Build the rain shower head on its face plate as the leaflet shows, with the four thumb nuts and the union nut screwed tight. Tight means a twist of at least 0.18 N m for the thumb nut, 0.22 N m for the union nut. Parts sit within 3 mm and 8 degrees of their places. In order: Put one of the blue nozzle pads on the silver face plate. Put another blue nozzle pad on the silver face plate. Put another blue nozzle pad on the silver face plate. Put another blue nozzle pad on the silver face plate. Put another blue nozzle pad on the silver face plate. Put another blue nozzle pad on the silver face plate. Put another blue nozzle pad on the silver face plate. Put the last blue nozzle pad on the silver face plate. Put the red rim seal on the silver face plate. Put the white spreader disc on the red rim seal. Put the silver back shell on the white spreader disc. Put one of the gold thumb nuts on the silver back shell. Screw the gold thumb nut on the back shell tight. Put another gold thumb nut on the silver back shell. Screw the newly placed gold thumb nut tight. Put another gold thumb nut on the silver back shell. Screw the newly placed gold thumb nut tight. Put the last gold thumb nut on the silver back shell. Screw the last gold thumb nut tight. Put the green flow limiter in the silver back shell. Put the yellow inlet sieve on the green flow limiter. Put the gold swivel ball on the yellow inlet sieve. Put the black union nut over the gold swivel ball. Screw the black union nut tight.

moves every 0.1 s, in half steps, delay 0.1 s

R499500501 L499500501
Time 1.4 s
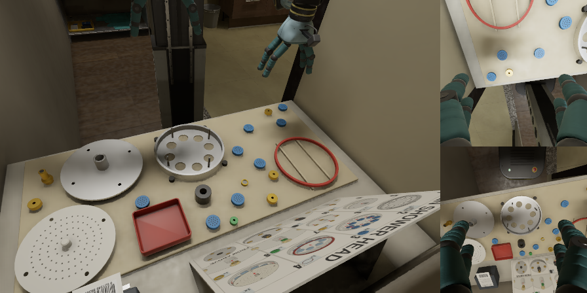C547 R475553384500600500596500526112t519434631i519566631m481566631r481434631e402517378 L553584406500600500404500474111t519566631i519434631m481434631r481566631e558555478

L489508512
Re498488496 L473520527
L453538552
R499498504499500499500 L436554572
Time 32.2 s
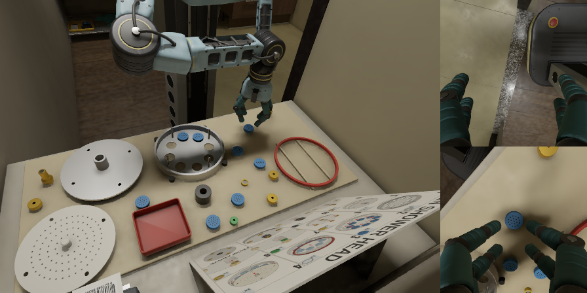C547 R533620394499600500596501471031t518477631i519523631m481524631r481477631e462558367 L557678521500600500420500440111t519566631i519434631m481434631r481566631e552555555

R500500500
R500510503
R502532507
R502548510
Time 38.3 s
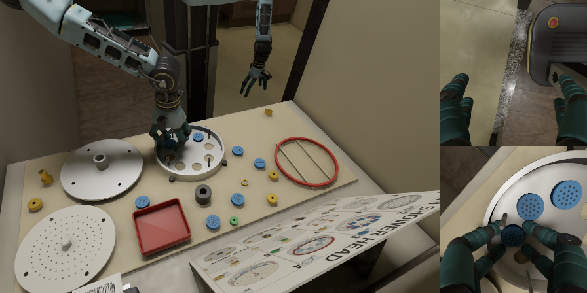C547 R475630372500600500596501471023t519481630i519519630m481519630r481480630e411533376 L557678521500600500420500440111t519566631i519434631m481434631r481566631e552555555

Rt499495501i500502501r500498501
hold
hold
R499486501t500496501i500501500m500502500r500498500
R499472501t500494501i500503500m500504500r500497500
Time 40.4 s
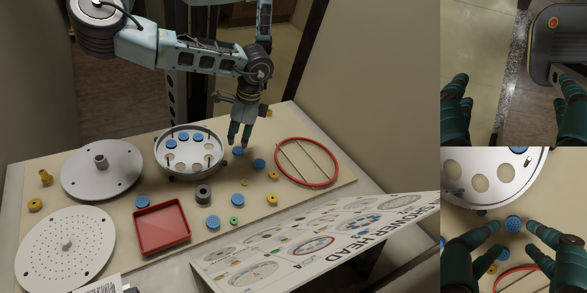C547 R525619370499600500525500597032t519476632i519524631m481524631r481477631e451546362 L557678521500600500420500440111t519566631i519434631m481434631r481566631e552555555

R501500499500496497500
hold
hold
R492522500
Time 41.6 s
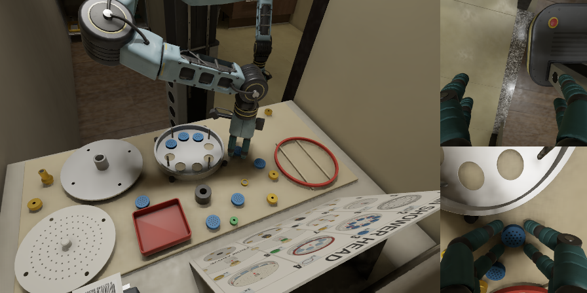C547 R524631370500600500520500598024t519480631i519520631m481521631r481480631e452551363 L557678521500600500420500440111t519566631i519434631m481434631r481566631e552555555

Rt500504501m500497501
Rt500504501i500497501m500497501r500503501
Rt500503500i500496500m500496500r500503500
Rt500503499i500498499m500498499r500502499
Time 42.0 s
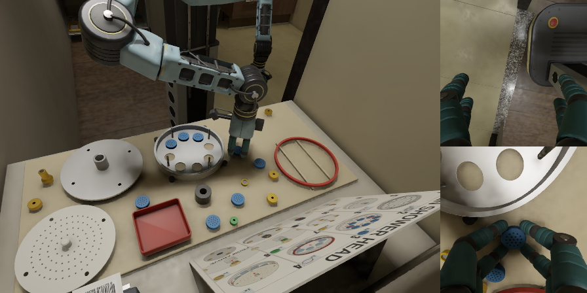C547 R524632370501600500520500598013t519486632i519515631m481516631r481485631e452551364 L557678521500600500420500440111t519566631i519434631m481434631r481566631e552555555

Rt500506497i500492497m500493497r500508497
Rt500509495i500486494m500487494r500514494
R500498500t499510496i500485494m500485494r500515494
R500486500t499507497
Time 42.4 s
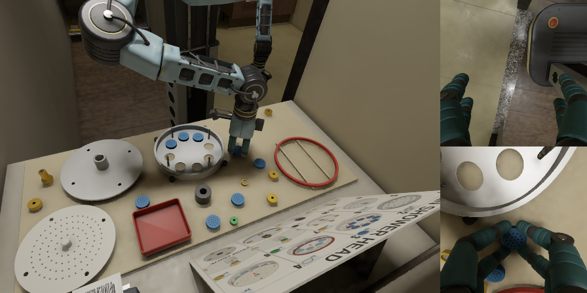C547 R524632370501600500520500598002t519491629i519510629m481511629r481489630e452551364 L557678521500600500420500440111t519566631i519434631m481434631r481566631e552555555

R500474500t499501500i500496498m500495498r500506497
R497466500t500502500i500494498m500496499r500506498
R496462502500504500500i500495498
R485452502500520500500m500496499
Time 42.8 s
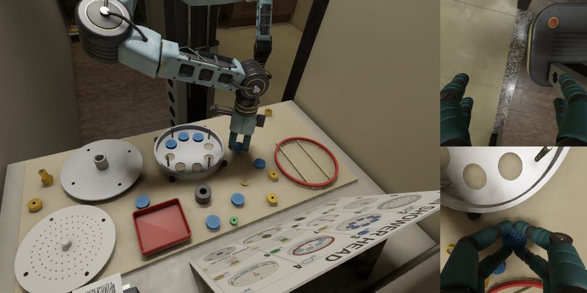C547 R524627370501600500520500598001t519492629i519509629m481508628r481490629e451550363 L557678521500600500420500440111t519566631i519434631m481434631r481566631e552555555

R468444506500542500500t499502499m500497499r500506498
R444452509500572500500i500495498
R424466513501598501500t499502499r500505498
R413482514501614501500e420478515
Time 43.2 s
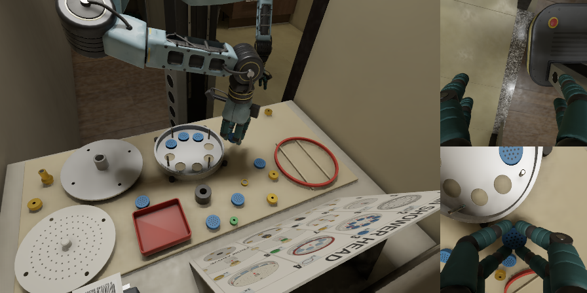C547 R518619371501600499547500588003t520491630i519510630m481510629r481490630e445547363 L557678521500600500420500440111t519566631i519434631m481434631r481566631e552555555

R412490515501614501500
R430496513501592501500
R452504508501564501500
R476526506501534501500
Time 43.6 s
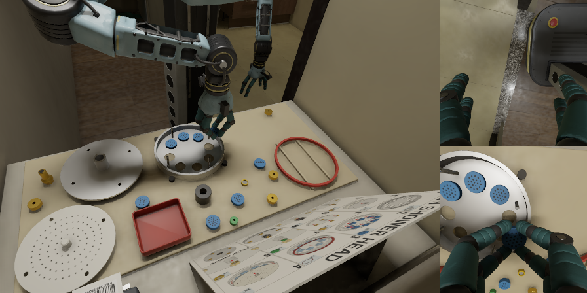C547 R504617373501600499590500544004t520490630i519510630m481510629r481490630e431543366 L557678521500600500420500440111t519566631i519434631m481434631r481566631e552555555

R490546502
R497556500t499504499i500493498m500495499r500507498
R500550500m500496499r500506498
R499536501i500492497m500495498r500507497
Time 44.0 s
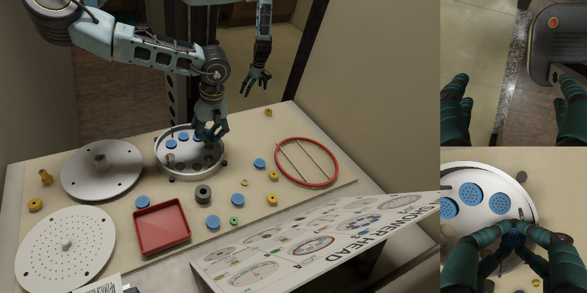C547 R502625373500600500594500535004t520490630i519511630m481510629r481490630e430545367 L557678521500600500420500440111t519566631i519434631m481434631r481566631e552555555

R499522501t498503499i500494498m500496499r500506498
R499512501t498501500i500496499m500499500r500503499
Ri500497499
Rt499500500i500498499m500500501r500502499
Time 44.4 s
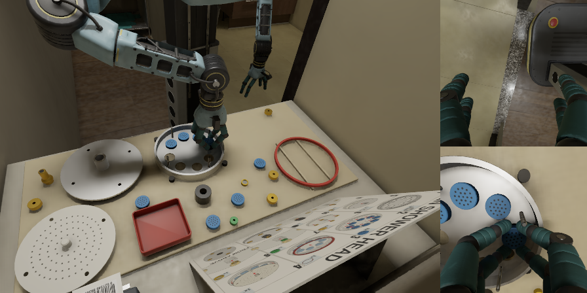C547 R502629373500600500594500535005t520490631i519511631m481510630r481489630e431547367 L557678521500600500420500440111t519566631i519434631m481434631r481566631e552555555

Rm500501500r500501499
Rt499501500r500501500
R500500500i500499500r500501500
R500504500m500502501
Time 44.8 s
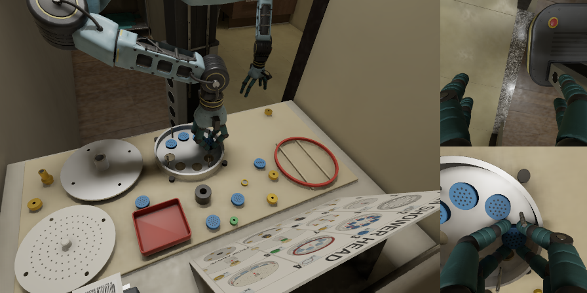C547 R502629373500600500594500535006t520490631i519511631m481511630r481489631e431547368 L557678521500600500420500440111t519566631i519434631m481434631r481566631e552555555

R500508500
R500510500r500500499
R500508500t499500500i500499500r500500499
R500506500t499498500i500501500m500501500r500499500
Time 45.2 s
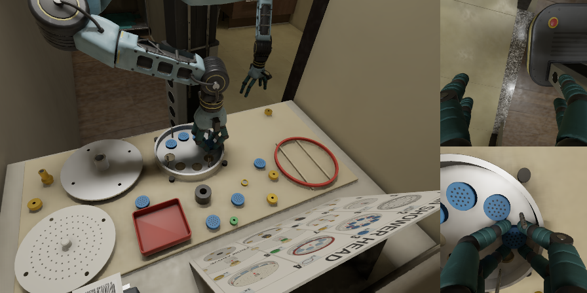C547 R502630373500600500594500535007t520490631i519512631m481513631r481488631e431547368 L557678521500600500420500440111t519566631i519434631m481434631r481566631e552555555

Rt499494500i500504499m500504500r500496500
Rt499492500i500506499m500505500r500493500
Ri500506500m500505500r500494500
Rt500495500
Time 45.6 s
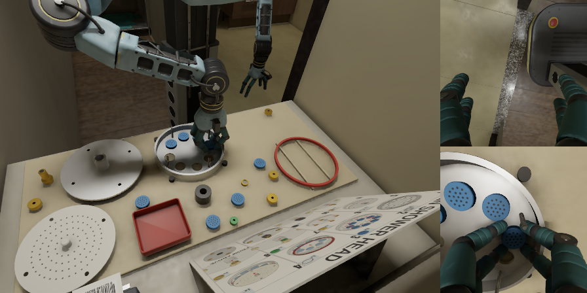C547 R502631373500600500594500535016t519484631i519516631m481517631r481483631e431548368 L557678521500600500420500440111t519566631i519434631m481434631r481566631e552555555

Rt500493500i500508500m500505500r500495500
R497496500t500494500i500508500
R496492499t500497500i500509501
R496492499
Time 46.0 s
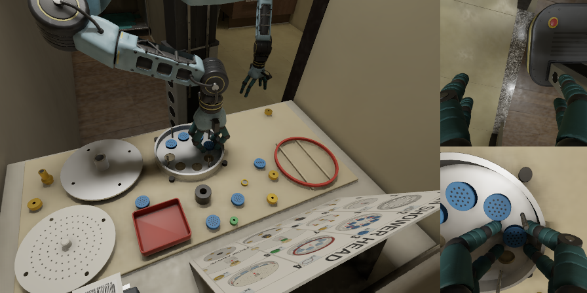C547 R502630373500600500594500535028t518476631i519520630m481522631r481478631e431547368 L557678521500600500420500440111t519566631i519434631m481434631r481566631e552555555

Rt500501500i500506501
hold
hold
R500486500t500499500i500504500m500501500r500499500
R501472501t500497500i500505500m500503500r500497500
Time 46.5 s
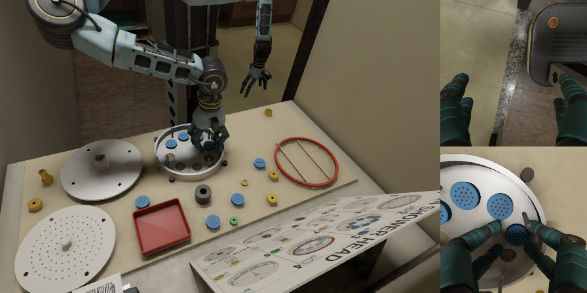C547 R501629373500600500594500535031t518477631i519525631m481523631r481477631e430547368 L557678521500600500420500440111t519566631i519434631m481434631r481566631e552555555

R501452501
R504440498t500501500i500501500m500499500r500500501
R526444489t500505499i500493499m500493498r500506499
R555462477t500502500i500495500m500499500r500501500
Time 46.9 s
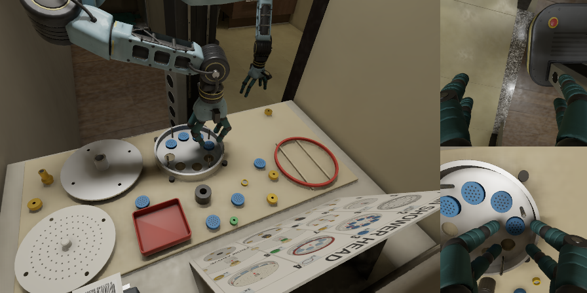C547 R502621373500600500594500535037t518476631i519529631m481524631r481476631e429544367 L557678521500600500420500440111t519566631i519434631m481434631r481566631e552555555

R598482462i500499500m500499500r500502500
R630498447i500499500m500502500r500498500e622528474
R651504439t500499500m500502500
R652506437
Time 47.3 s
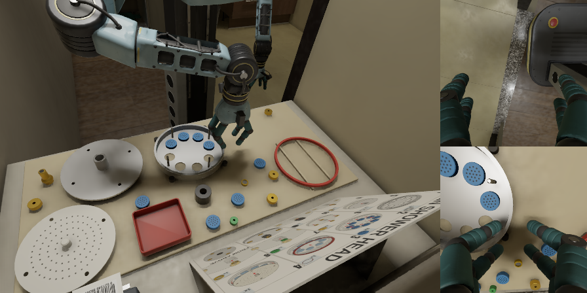C547 R519618366499600501594500535031t518477631i519525631m481522631r481477631e441547364 L557678521500600500420500440111t519566631i519434631m481434631r481566631e552555555

R622506453
R583506470
R542504483
hold
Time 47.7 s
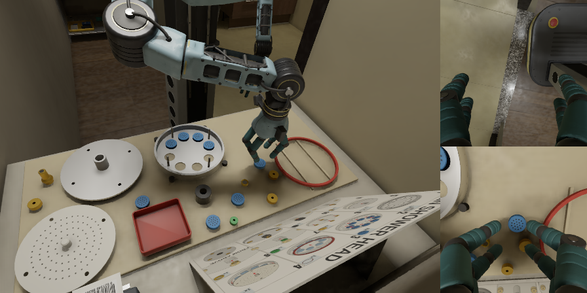C547 R539620358499600501594501535031t518477631i519524631m481524631r481476631e463550363 L557678521500600500420500440111t519566631i519434631m481434631r481566631e552555555

hold
R499500501
hold
R499504501500496500500
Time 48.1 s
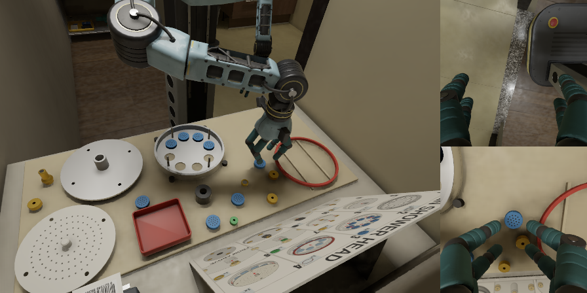C547 R540620357500600500594500535031t518477631i519524631m481524631r481476631e465550363 L557678521500600500420500440111t519566631i519434631m481434631r481566631e552555555

R496522507500480500500
R495542512499466499500
R495552512499468499500
R496550507
